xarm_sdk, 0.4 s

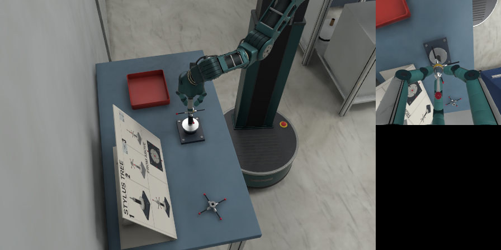R 369 -437 173, 1 0 -100, 60 80 0, 26, tips 0 -21 152, 18 11 152, -18 10 152. Base. Camera 1251 -513 1254, -59 4 -81, 6 100 1
arm.set_servo_cartesian([369.2, -436.5, 173.0, 179.7, 0.3, 142.8])
arm.set_gripper_position(147)
arm.move_thumb(0.0, -21.0, 151.8)
arm.move_index(18.4, 10.6, 151.8)
arm.move_middle(-18.1, 10.4, 151.6)
base.move(0.0, 0.0, 0.0)

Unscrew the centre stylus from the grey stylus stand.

arm.set_servo_cartesian([369.4, -437.5, 173.2, 179.8, 0.1, 107.1])
arm.set_gripper_position(76)
arm.move_thumb(0.0, -13.2, 152.8)
arm.move_index(11.5, 6.5, 152.7)
arm.move_middle(-12.1, 7.3, 152.5)
